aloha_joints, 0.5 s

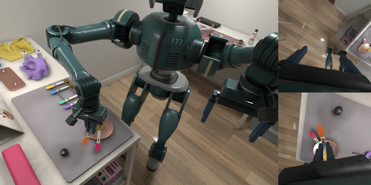R joints 93 29 -98 92 -88 83 -128, 486 -106 74, 0 0 -100, 18 -98 0, 11. L joints 141 48 -123 87 122 -99 32, 454 305 322, 0 0 -100, 0 -100 0, 110. Torso joints 331. Base. Camera 840 193 664, -72 -26 -65, -43 90 12
[2.466, 0.838, -2.152, 1.527, 2.122, -1.736, 0.564, 1.00, 1.615, 0.506, -1.705, 1.605, -1.537, 1.454, -2.226, 0.10, 0.331, 0.000, 0.000, 0.000]

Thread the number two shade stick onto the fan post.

[2.466, 0.837, -2.152, 1.527, 2.122, -1.736, 0.564, 1.00, 1.605, 0.506, -1.711, 1.643, -1.548, 1.443, -2.186, 0.00, 0.331, 0.000, 0.000, 0.000]
